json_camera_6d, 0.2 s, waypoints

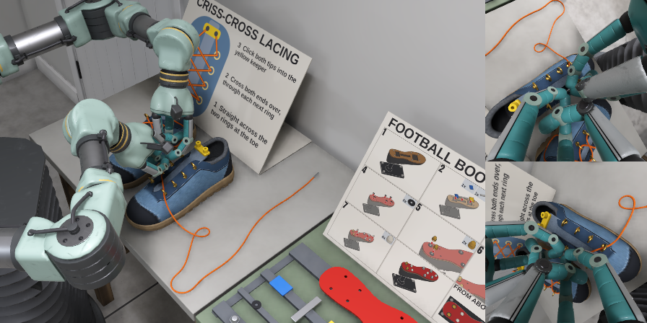R -169 -6 1254, 44 25 86, -62 78 9, 8, tips 0 24 114, 6 3 145, -5 2 145. L -158 -16 1266, -11 95 31, -75 13 -65, 12, tips 0 -28 101, 5 -4 144, -4 -4 144. Base. Camera 1000, 0 -72 -70
{"right": {"position": [-0.169, -0.006, 1.254], "rotation": [0.651, 0.572, -0.500, -0.619, 0.781, 0.088], "gripper": 0.008, "thumb": [0.000, 0.024, 0.114], "index": [0.006, 0.003, 0.145], "middle": [-0.005, 0.002, 0.145]}, "left": {"position": [-0.158, -0.016, 1.266], "rotation": [0.658, 0.299, -0.691, -0.745, 0.130, -0.654], "gripper": 0.012, "thumb": [0.000, -0.028, 0.101], "index": [0.005, -0.004, 0.144], "middle": [-0.004, -0.004, 0.144]}, "base": [0.000, 0.000, 0.000]}

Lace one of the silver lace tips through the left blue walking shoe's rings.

{"right": {"position": [-0.169, -0.006, 1.254], "rotation": [0.651, 0.572, -0.499, -0.618, 0.781, 0.088], "gripper": 0.000, "thumb": [0.000, 0.023, 0.114], "index": [-0.002, -0.001, 0.140], "middle": [0.002, 0.000, 0.140]}, "left": {"position": [-0.158, -0.016, 1.266], "rotation": [0.658, 0.299, -0.691, -0.745, 0.130, -0.654], "gripper": 0.021, "thumb": [0.000, -0.028, 0.101], "index": [-0.013, -0.001, 0.132], "middle": [0.014, -0.001, 0.132]}, "base": [0.000, 0.000, -0.001]}
